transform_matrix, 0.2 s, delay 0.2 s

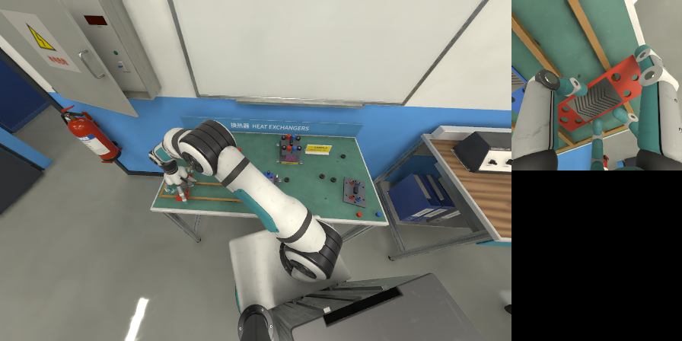R 544 410 52, 0 -1 -100, 23 97 -1, 54, tips 0 -35 138, 89 -29 145, 19 29 139, -19 29 139, -93 -30 144. Base. Camera 13 171 828, 55 -16 -82, -27 -96 0
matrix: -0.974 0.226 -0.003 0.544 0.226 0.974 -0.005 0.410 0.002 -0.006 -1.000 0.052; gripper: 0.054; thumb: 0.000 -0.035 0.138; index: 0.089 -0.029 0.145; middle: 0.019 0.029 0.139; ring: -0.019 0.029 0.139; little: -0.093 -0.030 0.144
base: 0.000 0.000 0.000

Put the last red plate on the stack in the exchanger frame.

matrix: -0.967 0.253 -0.001 0.520 0.253 0.967 0.000 0.320 0.001 0.000 -1.000 0.113; gripper: 0.039; thumb: 0.000 -0.022 0.131; middle: 0.017 0.019 0.135; ring: -0.017 0.018 0.134
